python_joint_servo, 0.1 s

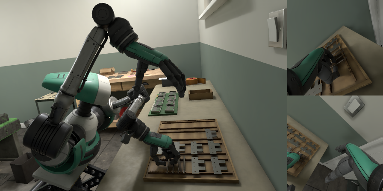R joints 160 49 -79 64 -92 109 -164, 554 -350 1174, -1 0 -100, 100 0 -1, 96, tips 15 -12 123, 21 106 124, 4 106 125, -13 107 122, -28 104 102. L joints 135 -9 -92 83 63 -88 93, 546 -206 865, 19 -2 -98, -98 3 -19, 3, tips 17 -34 106, 19 -60 108, 6 -44 74, -10 -40 66, -22 -39 59. Torso joints 60. Base. Camera 621 -866 1304, -19 95 -25, 98 17 -13
right.servo_j([2.795, 0.851, -1.377, 1.122, -1.607, 1.908, -2.865])
right.gripper.move(0.096)
right.move_thumb(0.015, -0.012, 0.123)
right.move_index(0.021, 0.106, 0.124)
right.move_middle(0.004, 0.106, 0.125)
right.move_ring(-0.013, 0.107, 0.122)
right.move_little(-0.028, 0.104, 0.102)
left.servo_j([2.353, -0.165, -1.608, 1.455, 1.102, -1.530, 1.616])
left.gripper.move(0.003)
left.move_thumb(0.017, -0.034, 0.106)
left.move_index(0.019, -0.060, 0.108)
left.move_middle(0.006, -0.044, 0.074)
left.move_ring(-0.010, -0.040, 0.066)
left.move_little(-0.022, -0.039, 0.059)
torso.move(0.060)
base.move(0.000, 0.000, 0.000)

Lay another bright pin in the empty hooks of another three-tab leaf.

left.gripper.move(0.004)
left.move_index(0.018, -0.060, 0.108)
left.move_ring(-0.010, -0.041, 0.066)
